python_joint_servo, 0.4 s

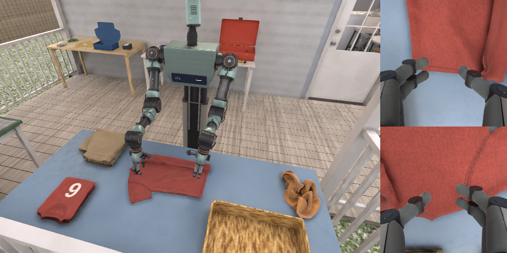R joints 33 -6 60 -3 -94 3, 589 -173 852, 0 4 -100, 100 0 0, 38, tips 0 -28 145, 12 27 146, -12 27 146. L joints 25 -6 80 2 -101 3, 563 159 892, 7 -14 -99, -100 0 -7, 45, tips 0 31 145, 12 -30 146, -12 -31 146. Torso joints 797. Base. Camera 1315 284 1761, -78 -18 -59, -23 97 1
right.servo_j([0.582, -0.111, 1.054, -0.057, -1.634, 0.055])
right.gripper.move(0.038)
right.move_thumb(0.000, -0.028, 0.145)
right.move_index(0.012, 0.027, 0.146)
right.move_middle(-0.012, 0.027, 0.146)
left.servo_j([0.440, -0.113, 1.396, 0.039, -1.762, 0.045])
left.gripper.move(0.045)
left.move_thumb(0.000, 0.031, 0.145)
left.move_index(0.012, -0.030, 0.146)
left.move_middle(-0.012, -0.031, 0.146)
torso.move(0.797)
base.move(0.000, 0.000, 0.000)

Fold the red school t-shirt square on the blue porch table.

right.servo_j([0.601, -0.109, 1.015, -0.054, -1.617, 0.057])
left.servo_j([0.455, -0.109, 1.365, 0.044, -1.750, 0.047])
left.move_thumb(0.000, 0.032, 0.145)
base.move(0.013, 0.002, 0.000)
